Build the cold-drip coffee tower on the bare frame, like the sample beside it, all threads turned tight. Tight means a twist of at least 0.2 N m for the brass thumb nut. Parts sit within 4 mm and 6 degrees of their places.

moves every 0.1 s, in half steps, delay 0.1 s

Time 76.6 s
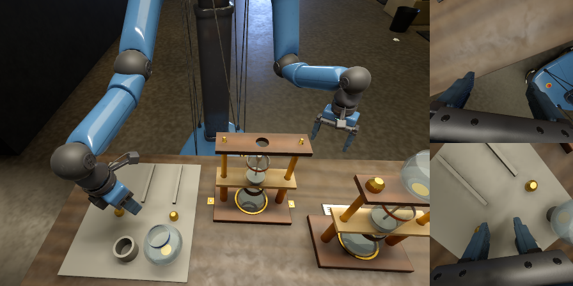C547 R437645324513599509584494446044e441581397 L596645381501600491420506559094e569613457

R444532512487468515500
R450528511488472513500
R458522511489476512500
R472514507493482507500
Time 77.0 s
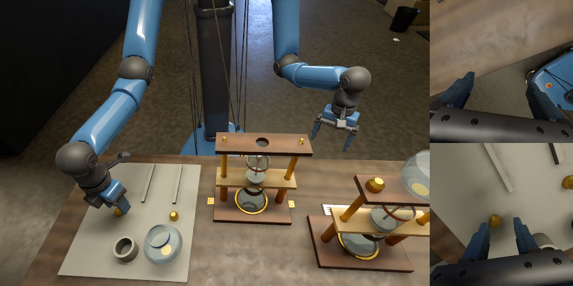C547 R427651326501600501594499466044e440589404 L596645381501600491420506559094e569613457

R486508504497492503500
hold
hold
hold
R501516499
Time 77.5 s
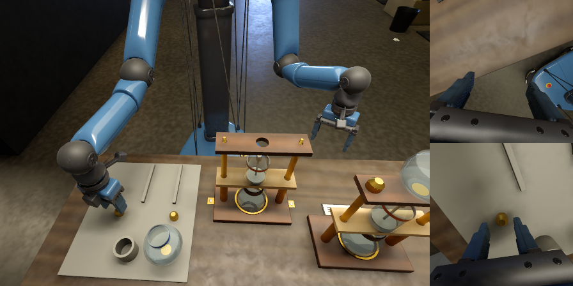C547 R425652326500600500595500470044e439590405 L596645381501600491420506559094e569613457

R501534499
R503540500
R500536500
R500520500
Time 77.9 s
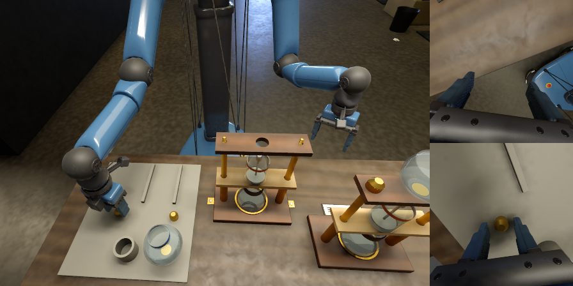C547 R425658326500600501595500470044e439589404 L596645381501600491420506559094e569613457

R500506500
hold
R500498500499500499460
R500498500499500499460
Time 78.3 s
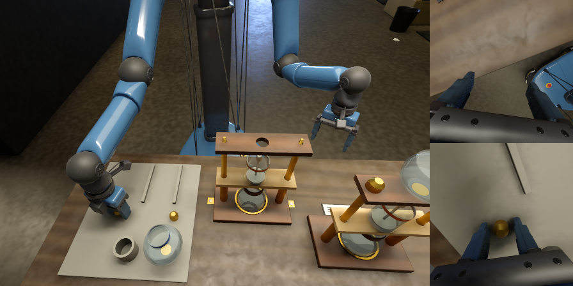C547 R425661326500600500595500469044e439588403 L596645381501600491420506559094e569613457

R499500501500500500460
hold
R500498500500500500469
hold
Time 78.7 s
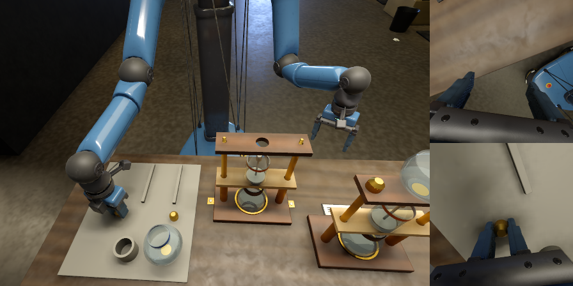C547 R425661326500600500595500470025e439589404 L596645381501600491420506559094e569613457

hold
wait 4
R500478500
R503456500
R510442498499494501500
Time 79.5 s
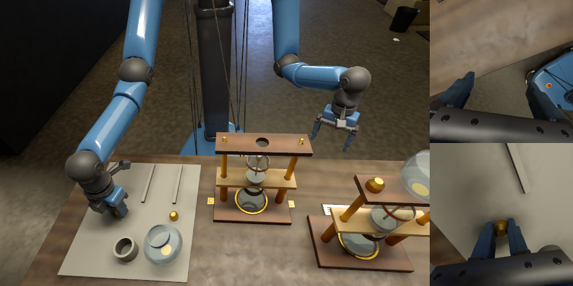C547 R425658326501600500595499469025e439589404 L596645381501600491420506559094e569613457

R522434496499488501500
R542430489499480501500
R561430482497470503500
R571432480497466503500
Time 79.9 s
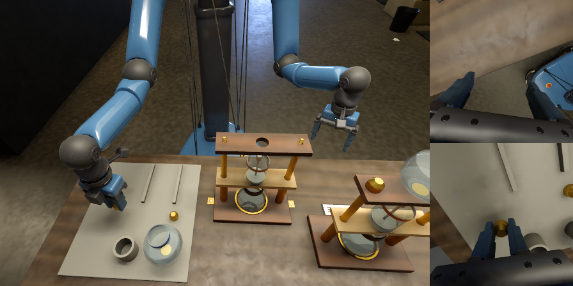C547 R432643324499600498598500481025e444590404 L596645381501600491420506559094e569613457

R574434480497464503500
R574434480496464502500
R574432480496464502500
R574432480497464500500
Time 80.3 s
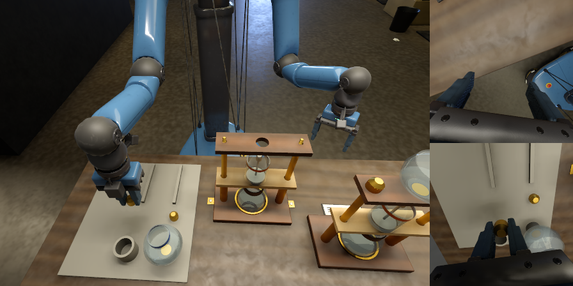C547 R448629320498600495600502509025e452586400 L596645381501600491420506559094e569613457

R575432479496464499500
R575434481494464500500
R577434483496464502500
R578434484497464500500
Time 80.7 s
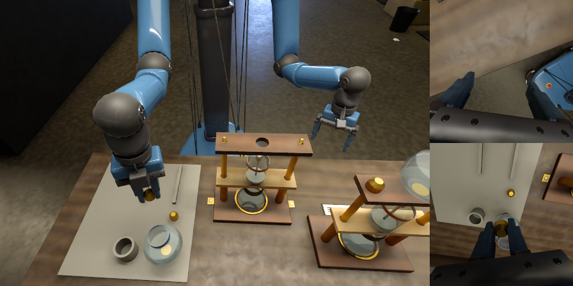C547 R465614315499600491593504536025e460579395 L596645381501600491420506559094e569613457

R580436485497464500500
R583436488497464500500
R586438491499464499500
R588440495500466500500
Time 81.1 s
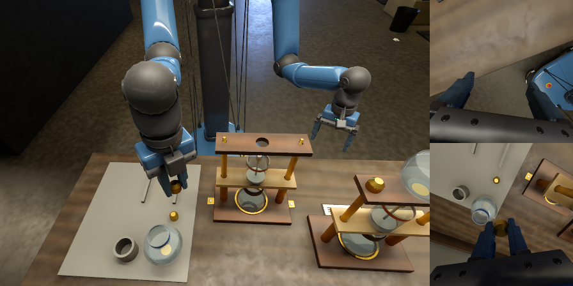C547 R483600312501599489580505560025e469569391 L596645381501600491420506559094e569613457

R589442499500466500500
R591448506501466501500
R593458513503466503500
R592468523503464503500
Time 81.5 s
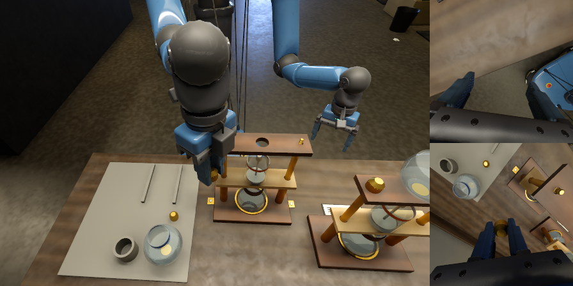C547 R503589312503600491561505579025e480556389 L596645381501600491420506559094e569613457

R590478531501464501500
R587488537504464501500
R585494540504464501500
R582500546503464503500
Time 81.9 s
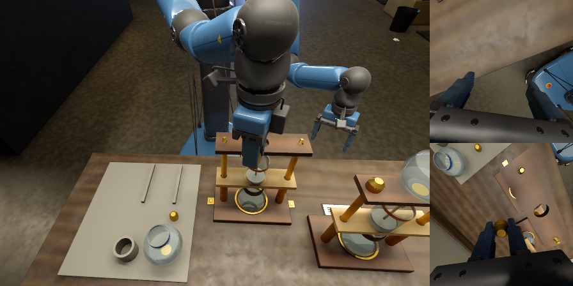C547 R523585319503600495537503593025e490551391 L596645381501600491420506559094e569613457

R579504549504464504500
R577508549504466504500
R571510547503468503500
R555510538503474503500
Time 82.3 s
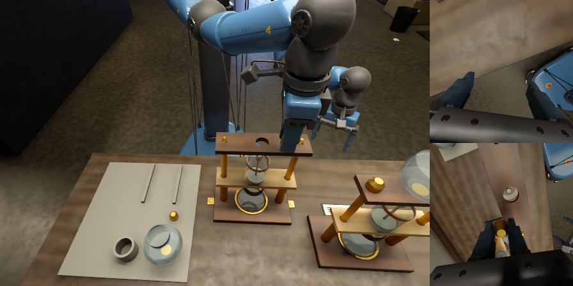C547 R540586329501600498511502599025e500550396 L596645381501600491420506559094e569613457

R537506528503482503500
R516502515
hold
R500498500
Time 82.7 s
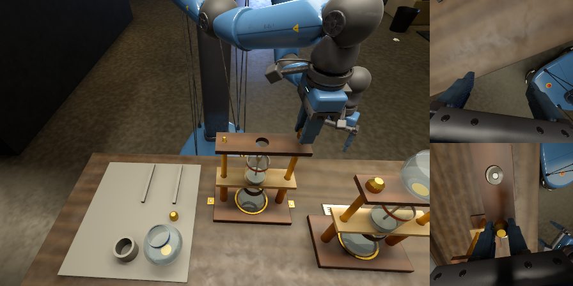C547 R547588334500600500500500600025e503549398 L596645381501600491420506559094e569613457

R500498500
hold
R500504500
R500510500
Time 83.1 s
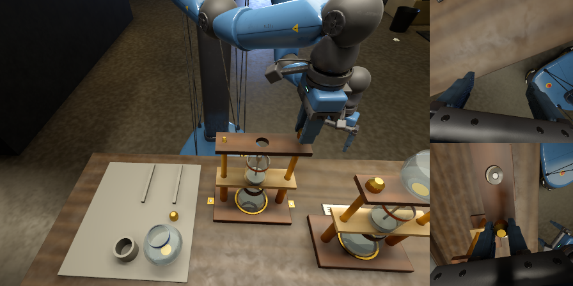C547 R547588334500600500500500600025e503548398 L596645381501600491420506559094e569613457

R500512500
R500510500
R499510501
R499512501
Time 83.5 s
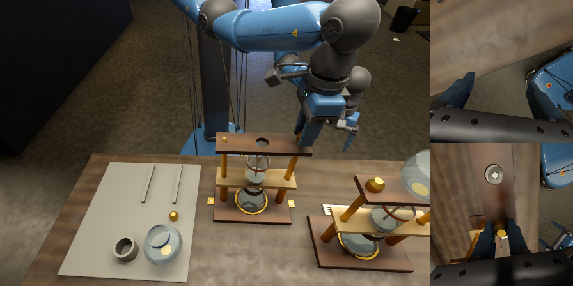C547 R547590334500600500500500600025e503550398 L596645381501600491420506559094e569613457

hold
R500502500500506500500
R500502500500542500500
R500502500500582500500
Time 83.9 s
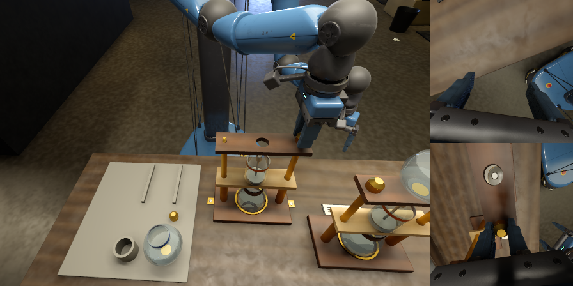C547 R547591334500600500506500600025e502550398 L596645381501600491420506559094e569613457

R500502500500600500500
R500502500500602500500
R500502500500602500500
R500502500500604500500
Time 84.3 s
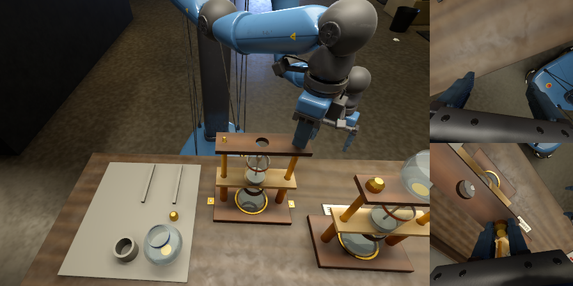C547 R547591334500600500571500570025e502550398 L596645381501600491420506559094e569613457

R500502500500604500500
R500502500500604500500
R500502500500604500500
R500502500500602500500
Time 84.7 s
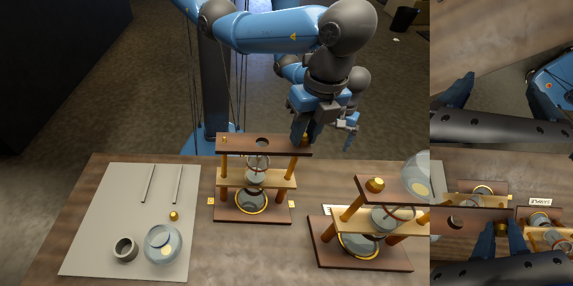C547 R547591334500600500600500499025e502550398 L596645381501600491420506559094e569613457

R500500500500602500500
R500500500500604500500
R500500500500602500500
R500500500500602500500
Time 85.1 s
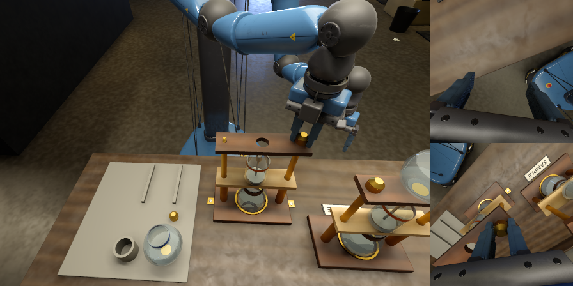C547 R547591334500600500570500429025e502550398 L596645381501600491420506559094e569613457

R500500500500602500500
R500500500500602500500
R500500500500604500500
R500500500500604500500
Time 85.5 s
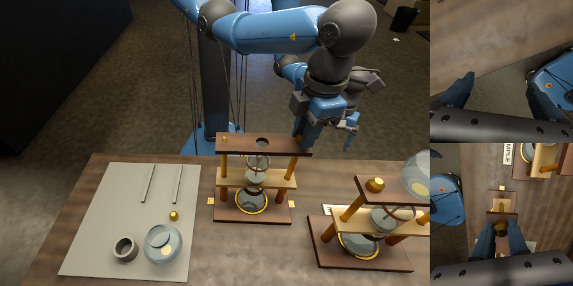C547 R547591334500600500501500400025e502550398 L596645381501600491420506559094e569613457

R500500500500602500500
R500500500500594500500
R500500500500560500500
hold
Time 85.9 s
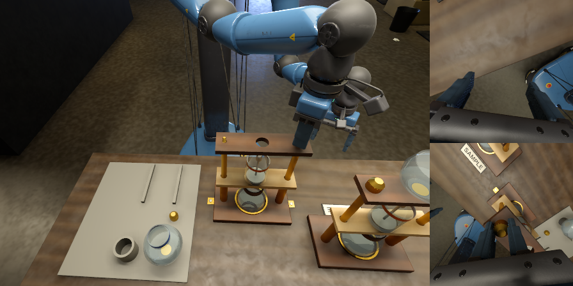C547 R547591334500600500435500424025e502550398 L596645381501600491420506559094e569613457

hold
hold
R500500500500502500510
R500500500500498500508
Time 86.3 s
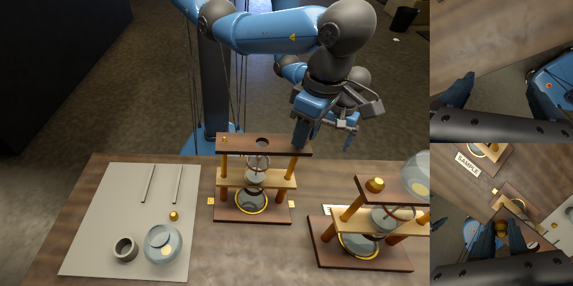C547 R547591334500600500432500427025e502550398 L596645381501600491420506559094e569613457

R500500500500458500500
R500500500500414500500
R500500500500394500500
R500500500500390500500
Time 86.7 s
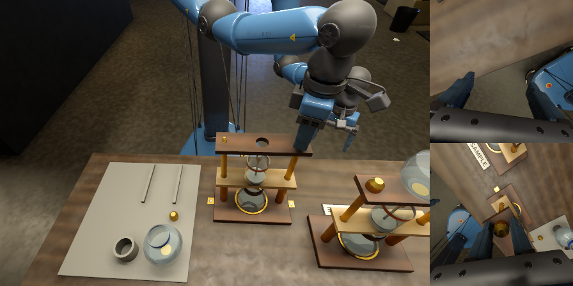C547 R547591334500600500468500405033e502550398 L596645381501600491420506559094e569613457

R499500501500390500500
R499498501500390500500
R499498501500390500500
R500498500500390500500
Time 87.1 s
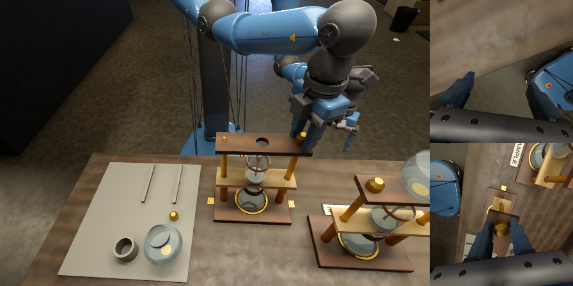C547 R547591334500600500549500413033e502550398 L596645381501600491420506559094e569613457

R500500500500390500500
R500500500500390500500
R500500500500390500500
R500500500500390500500
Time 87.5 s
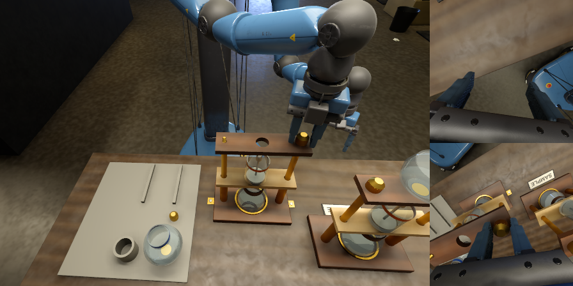C547 R547591334500600500599500488033e502550398 L596645381501600491420506559094e569613457

R499498501500390500500
R499498501500390500500
R500500500500388500500
R500500500500390500500
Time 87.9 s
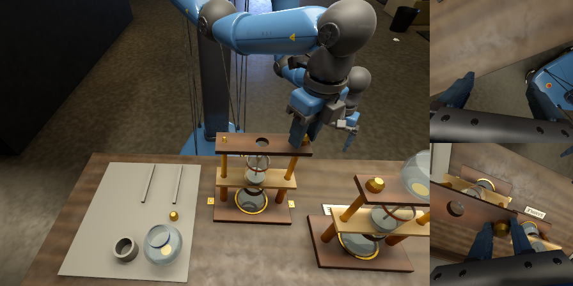C547 R547591334500600500575500566033e502550398 L596645381501600491420506559094e569613457

R500498500500390500500
R500500500500390500500
R500500503500390500500
R500500503500390500500
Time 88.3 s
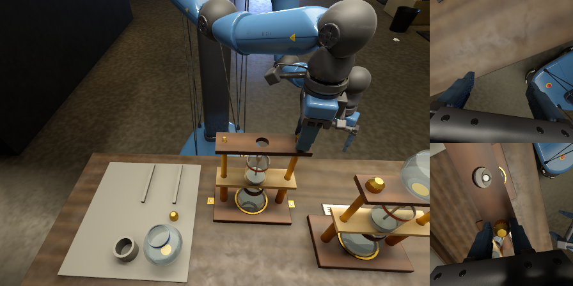C547 R547591334500600500501500600033e502550398 L596645381501600491420506559094e569613457

R500498500500390500500
R500498500500396500481
R500500500500434500500
R500500500500480500500
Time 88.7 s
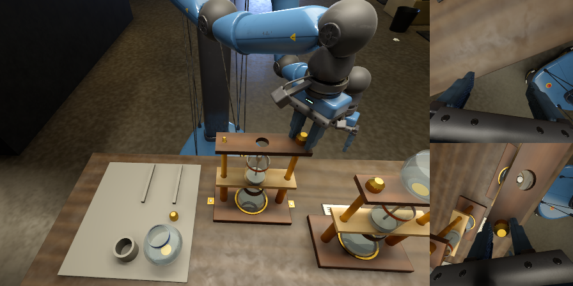C547 R547591334500600500437500577033e502550398 L596645381501600491420506559094e569613457

R500498500500540500500
R500498500500588500500
R500498500500606500500
R500498500499610501500
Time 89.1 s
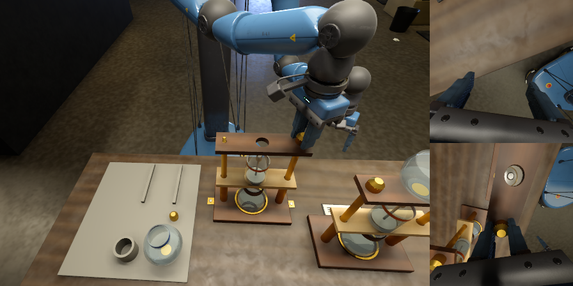C547 R547591334500600500483500599025e502550398 L596645381501600491420506559094e569613457

R500498500499610501500
R500498500500610500500
R500498500500610500500
R500498500500610500500
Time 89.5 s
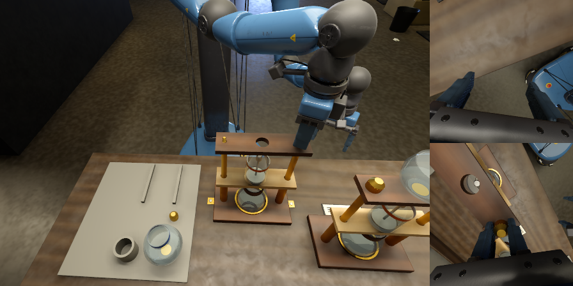C547 R547591334500600500562500578025e502550398 L596645381501600491420506559094e569613457

R500498500500610500500
R500498500499612501500
R500498500499610501500
R500498500500610500500
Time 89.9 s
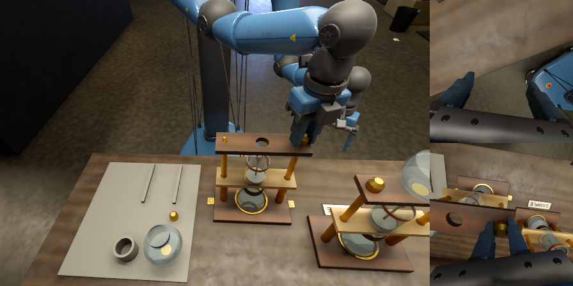C547 R547591334500600500599500516025e502550398 L596645381501600491420506559094e569613457

R500498500500610500500
R500498500499610501500
R500498500499610501500
R500498500500610500500
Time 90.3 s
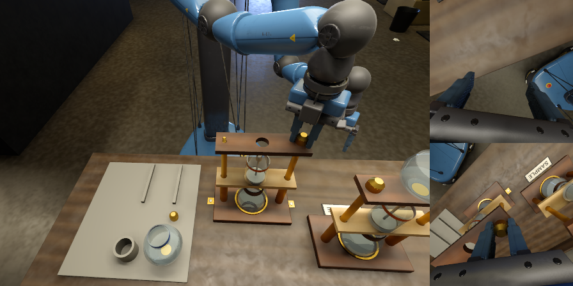C547 R547592334500600500572500430025e502550398 L596645381501600491420506559094e569613457

R500498500500612500500
R500498500500612500500
R500498500500610500500
R500498500499610501500
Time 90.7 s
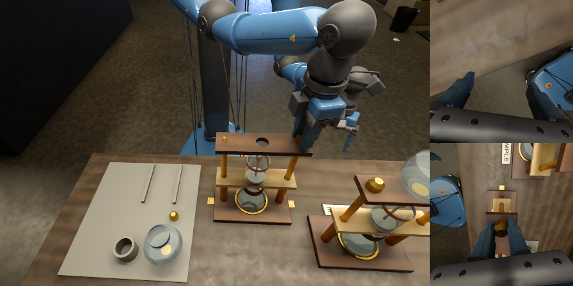C547 R547592334500600500495500400025e502550398 L596645381501600491420506559094e569613457

R500498500499610501500
R500498500500602500500
R500498500500564500500
hold
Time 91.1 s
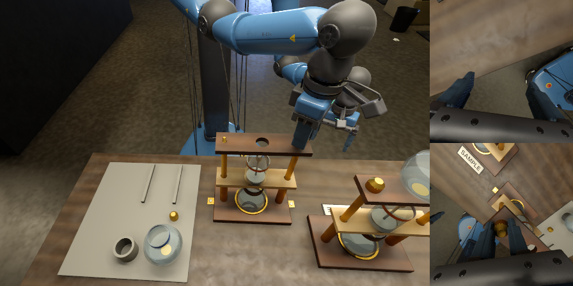C547 R547592334500600500433500426025e502550398 L596645381501600491420506559094e569613457

R500496500500504500500
hold
hold
R500496500500502500510
R500496500500498500508
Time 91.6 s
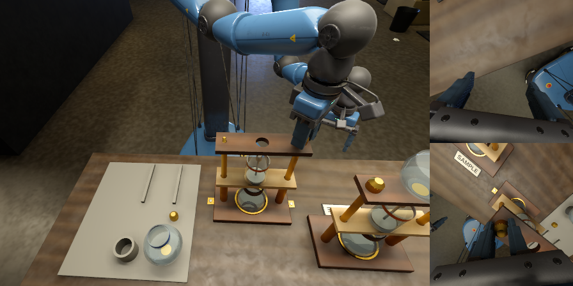C547 R547592334500600500432500427025e502550398 L596645381501600491420506559094e569613457

R500496500499458499500
R500498500500414500500
R499502501500394500500
R500500500500390500500
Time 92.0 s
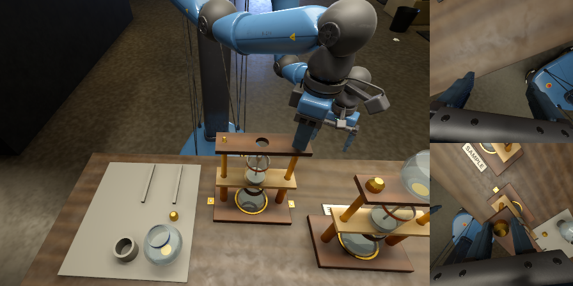C547 R547591334500600500468500405033e502550398 L596645381501600491420506559094e569613457

R499502501500388500500
R501498501500390500500
R500500503500390500500
R500498500500390500500
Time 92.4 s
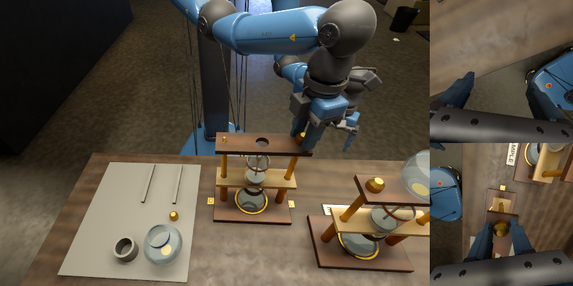C547 R547591334500600500539500408033e502550398 L596645381501600491420506559094e569613457

R500500500500390500500
R500498500500390500500
R499500501501390501500
R499500501500390500500
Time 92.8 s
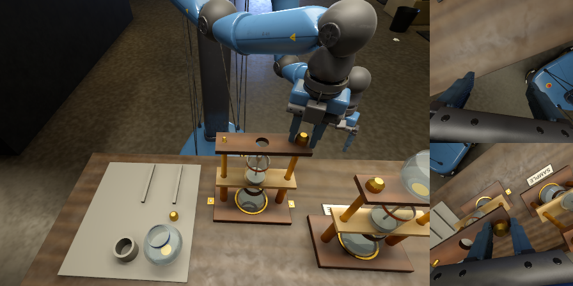C547 R547591334500600500598500478033e503550398 L596645381501600491420506559094e569613457

R500500500500390500500
R500500500500390500500
R500498500500390500500
R499500501500390500500
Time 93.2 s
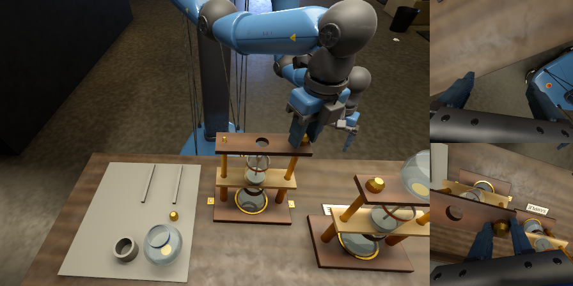C547 R547591334500600500587500549033e502550398 L596645381501600491420506559094e569613457

R499498501500390500500
R500498500500390500500
R500500500500390500500
R500500500500390500500
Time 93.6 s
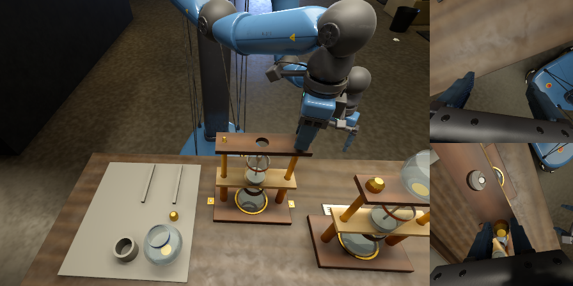C547 R547591334500600500512500599033e502550398 L596645381501600491420506559094e569613457

R500500500500390500500
R500498500500396500481
R499498501500432500500
R499500501500480500500
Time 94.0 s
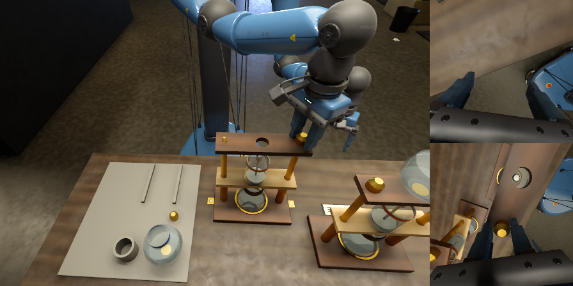C547 R547591334500600500444500583033e502550398 L596645381501600491420506559094e569613457

R500500500500540500500
R500500500500588500500
R500500500500606500500
R500500500500610500500
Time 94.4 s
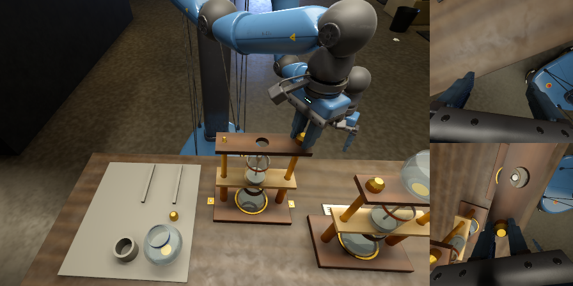C547 R547591334500600500473500596025e502550398 L596645381501600491420506559094e569613457

R500500500500610500500
R500500500500610500500
R500500500500610500500
R500500500500610500500
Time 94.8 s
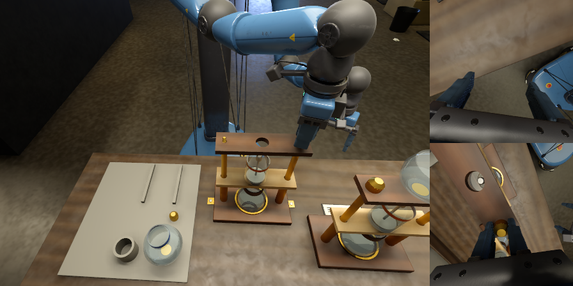C547 R547591334500600500554500584025e502550398 L596645381501600491420506559094e569613457

R500500500500610500500
R500500500500610500500
R500500500500612500500
R500500500501612501500
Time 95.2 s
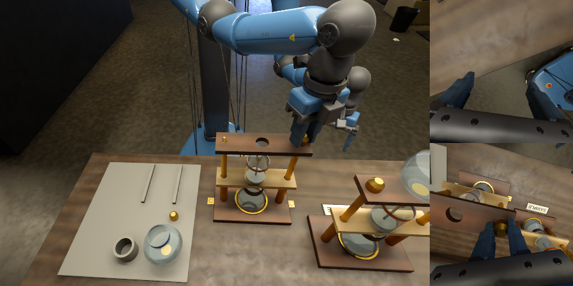C547 R547591334500600500596500527025e502551398 L596645381501600491420506559094e569613457

R500500500501610501500
R500500500500610500500
R500500500499610501500
R500498500499610501500
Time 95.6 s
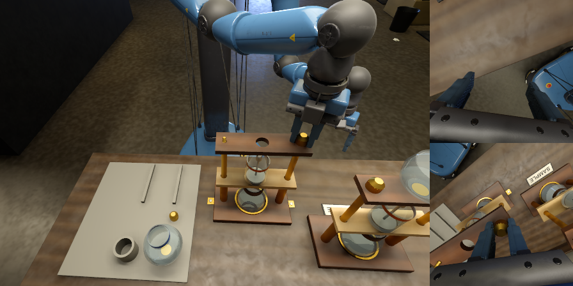C547 R547591334500600500578500438025e502550398 L596645381501600491420506559094e569613457

R500498500500610500500
R500498500500610500500
R500498500500610500500
R500498500500610500500
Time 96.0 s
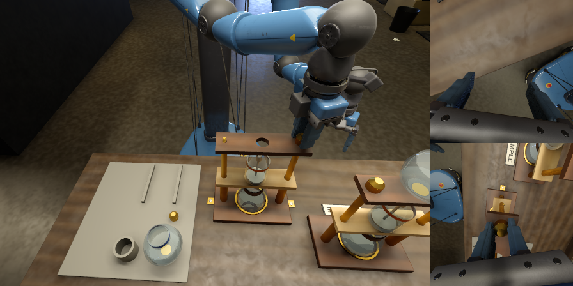C547 R547591334500600500506500400025e502550398 L596645381501600491420506559094e569613457

R500498500500610500500
R500498500500604500500
R500498500500564500500
R500498500500522500500
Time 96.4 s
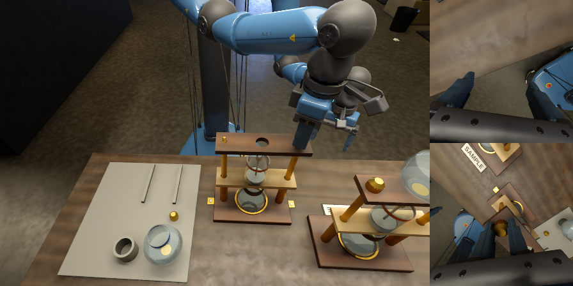C547 R547591334500600500435500424025e502550398 L596645381501600491420506559094e569613457

hold
hold
R500498500500502500510
R500498500500498500508
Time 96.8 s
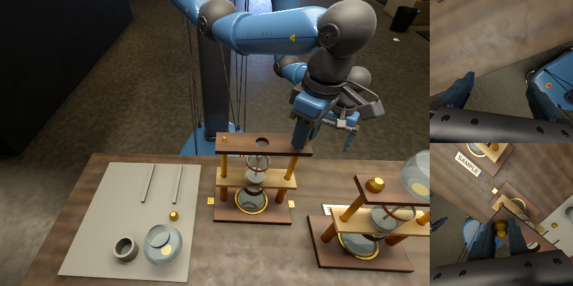C547 R547591334500600500432500427025e502550398 L596645381501600491420506559094e569613457

R500498500500458500500
R500498500500414500500
R499500501500394500500
R499500501500390500500
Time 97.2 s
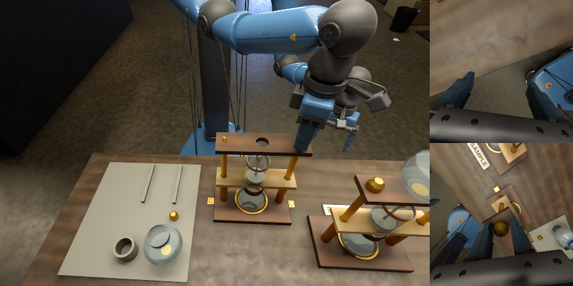C547 R547591334500600500478500402033e502550398 L596645381501600491420506559094e569613457

R499500501500390500500
R500500500500390500500
R500500500500390500500
R500500500500390500500
